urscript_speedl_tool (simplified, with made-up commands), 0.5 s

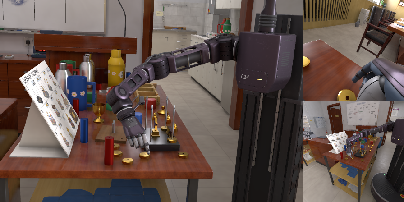R 0 450 1180, 36 93 12, 32 0 -95, 33, tips 13 8 105, 12 71 105, 5 37 62, -8 34 55, -18 33 50. Base. Camera 1245, 1 23 97, 100 -5 0

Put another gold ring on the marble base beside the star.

speedl(in_tool([-0.015, 0.000, 0.031, -0.01, -0.02, 0.00]), a=5)
rq_move(157)
set_thumb([0.000, 0.005, 0.000])
set_index([0.001, -0.005, 0.000])
set_middle([0.000, 0.000, 0.000])
set_ring([0.000, 0.000, 0.000])
set_little([0.000, 0.000, 0.000])
set_base([0.000, 0.000, 0.000])
